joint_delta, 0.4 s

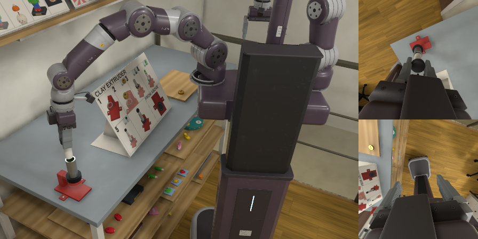R joints -30 8 6 112 0 55 30, 347 -23 391, 0 0 -100, 0 -100 0, 94. L joints 123 45 19 62 0 48 0, -229 638 234, -6 9 -99, 84 54 0, 34. Torso joints 816. Base. Camera -1042 259 909, 82 2 -57, 5 -100 3

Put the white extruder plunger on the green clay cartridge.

L500512508500500482501494 B500500500
